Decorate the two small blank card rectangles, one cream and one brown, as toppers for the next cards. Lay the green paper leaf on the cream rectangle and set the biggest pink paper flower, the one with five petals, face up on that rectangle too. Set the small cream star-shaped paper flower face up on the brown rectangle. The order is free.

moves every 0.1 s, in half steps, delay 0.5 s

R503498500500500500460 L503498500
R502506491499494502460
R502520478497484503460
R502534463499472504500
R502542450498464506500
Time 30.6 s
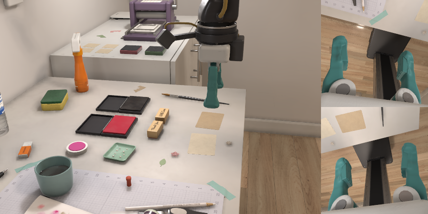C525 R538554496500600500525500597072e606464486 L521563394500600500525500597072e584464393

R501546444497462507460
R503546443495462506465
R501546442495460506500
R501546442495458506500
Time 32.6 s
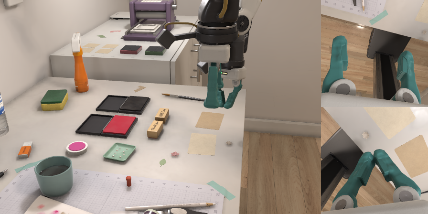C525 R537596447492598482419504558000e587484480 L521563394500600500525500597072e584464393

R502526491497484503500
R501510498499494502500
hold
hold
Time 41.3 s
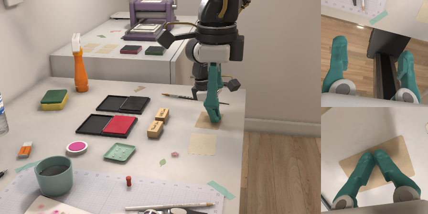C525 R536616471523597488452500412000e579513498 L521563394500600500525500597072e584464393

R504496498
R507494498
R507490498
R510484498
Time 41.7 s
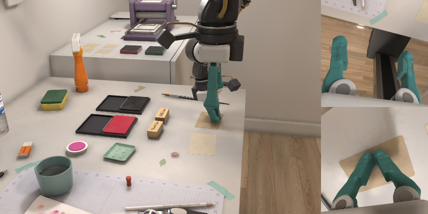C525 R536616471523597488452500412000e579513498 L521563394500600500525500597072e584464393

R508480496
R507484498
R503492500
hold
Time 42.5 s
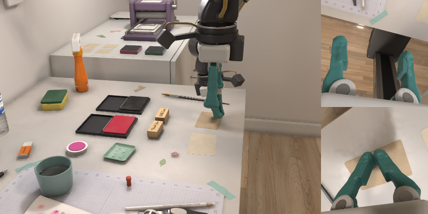C525 R538613470523597488452500412000e580509499 L521563394500600500525500597072e584464393

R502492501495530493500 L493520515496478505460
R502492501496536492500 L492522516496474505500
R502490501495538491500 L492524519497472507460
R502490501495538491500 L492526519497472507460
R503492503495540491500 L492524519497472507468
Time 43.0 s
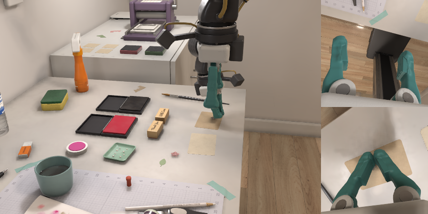C525 R538612470523596487451500413000e580508499 L521563394500600500523500597072e584464393

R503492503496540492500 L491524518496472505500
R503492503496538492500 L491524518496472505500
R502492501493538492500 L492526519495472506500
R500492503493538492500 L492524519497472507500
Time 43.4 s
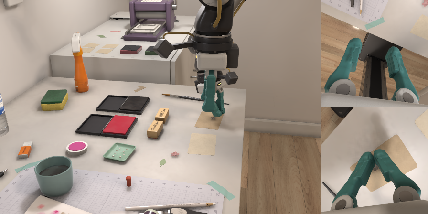C525 R538611470524595479432501427000e581508501 L519568397497600497506503600032e581466396

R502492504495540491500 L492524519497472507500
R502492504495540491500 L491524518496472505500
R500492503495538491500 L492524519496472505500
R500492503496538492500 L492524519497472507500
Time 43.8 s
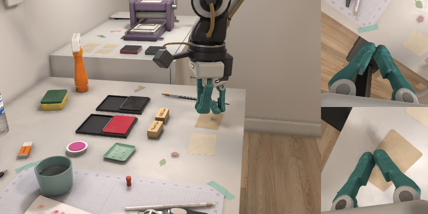C525 R538610471523593470414504448000e582508504 L517574401495600494486506599000e578469401

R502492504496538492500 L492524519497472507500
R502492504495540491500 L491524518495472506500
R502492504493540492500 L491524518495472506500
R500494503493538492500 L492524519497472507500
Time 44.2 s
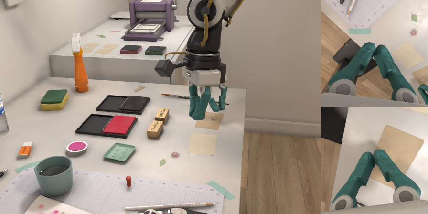C525 R538608471518590460404508474000e584507508 L515579405492599489466507594000e575473406

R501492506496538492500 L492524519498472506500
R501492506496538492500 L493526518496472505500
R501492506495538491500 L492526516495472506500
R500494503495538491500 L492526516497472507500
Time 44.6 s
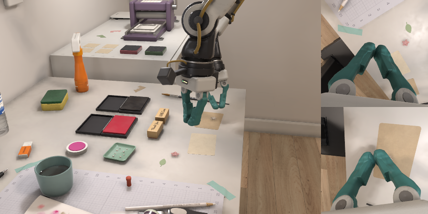C525 R538607472512588453401514500000e585506511 L512585409491598485448508585000e573478413

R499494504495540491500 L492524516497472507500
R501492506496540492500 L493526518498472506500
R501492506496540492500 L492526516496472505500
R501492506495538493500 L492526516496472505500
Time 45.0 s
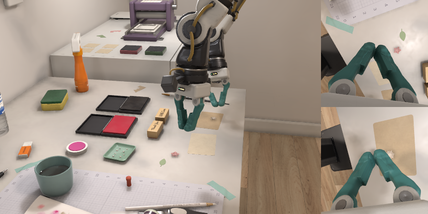C525 R538606473505586449405519523000e588504514 L511589412491598481434508574000e571484419

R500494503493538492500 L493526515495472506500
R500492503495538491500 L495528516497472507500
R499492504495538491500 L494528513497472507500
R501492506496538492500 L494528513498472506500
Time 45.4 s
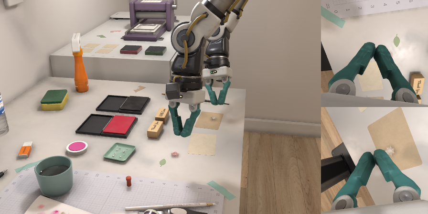C525 R537605474495584446418527550000e590502516 L508596416491597476418507557000e570491425

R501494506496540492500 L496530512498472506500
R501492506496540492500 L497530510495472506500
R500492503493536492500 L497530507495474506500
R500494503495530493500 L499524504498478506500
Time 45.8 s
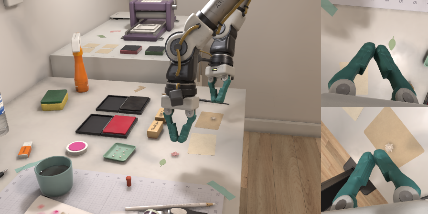C525 R537604475485583446436534569000e592500518 L506601420493596471408505539000e569499430

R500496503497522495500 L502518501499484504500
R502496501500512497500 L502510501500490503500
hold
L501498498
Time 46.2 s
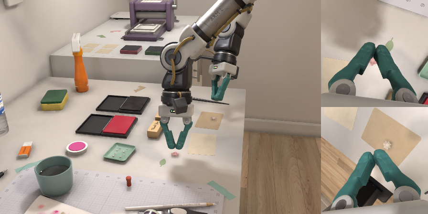C525 R537603477475582449460539583000e595497519 L505608422496595468402503520000e568508432

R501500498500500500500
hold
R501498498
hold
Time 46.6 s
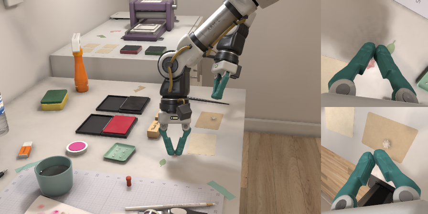C525 R537602477470582452475542587000e596496520 L505612423497594466400500508000e567514433

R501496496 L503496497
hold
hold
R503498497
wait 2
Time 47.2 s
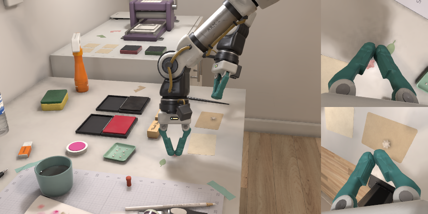C525 R537602477470582452476542587000e596496520 L505612423497594466400500507000e567514433

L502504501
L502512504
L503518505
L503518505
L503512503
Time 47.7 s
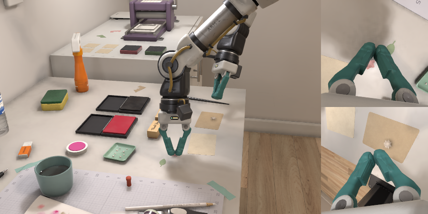C525 R537602477470582452476542587000e596496520 L505612423497594466400500507000e567513433

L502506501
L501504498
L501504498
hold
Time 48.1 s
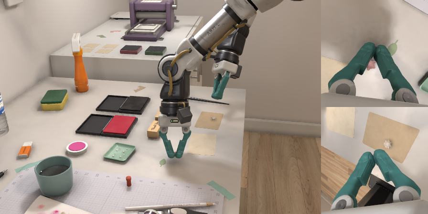C525 R537602477470582452476542587000e596496520 L505615424498594466400500507000e567516433

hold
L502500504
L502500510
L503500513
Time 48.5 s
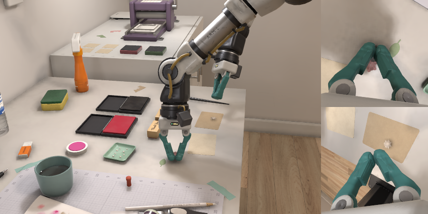C525 R537602477470582452476542587000e596496520 L505616424497594466400500507000e567518433

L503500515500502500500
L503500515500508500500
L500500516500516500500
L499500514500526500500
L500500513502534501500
